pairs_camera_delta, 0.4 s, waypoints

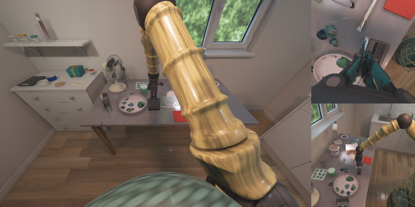R -17 -53 929, -1 73 68, 7 68 -73, 4. Base. Head -24 42. Camera 1489, 0 -74 -67

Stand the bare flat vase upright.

position x=+0 y=-1 z=+1 rotation rx=-0.6 ry=+0.0 rz=+0.0 grip=-4 | base forward=+0 left=+0 turn_left=+0.0
